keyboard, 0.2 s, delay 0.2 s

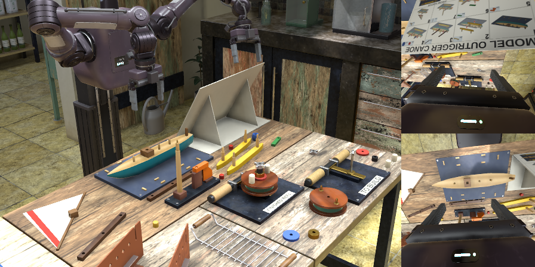R -196 597 1569, 0 100 0, 66 0 75, 110. L 174 559 1915, 10 92 -38, 81 14 57, 110. Base. Camera 1677, -1 42 91, 100 3 0

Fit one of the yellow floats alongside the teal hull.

L> d4 f1 s24 k7 e7 l5
